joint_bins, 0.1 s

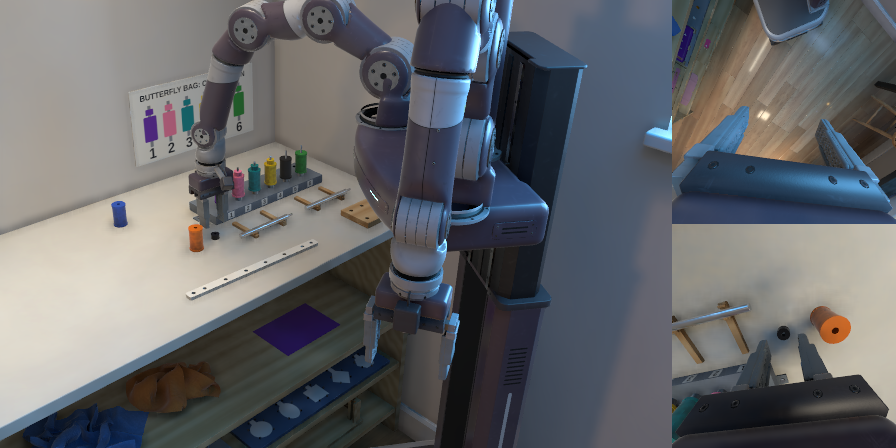R joints 30 56 35 71 -1 18 30, 412 -392 851, 0 0 -100, 86 51 0, 40. L joints 60 9 34 125 0 12 -1, 183 403 1038, -1 -1 -100, -87 50 0, 94. Torso joints 848. Base. Camera 470 1184 1704, -19 -85 -48, -98 20 4

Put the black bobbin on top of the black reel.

128 128 128 128 128 128 128 108 128 128 128 128 128 128 128 255 128 128 128 128
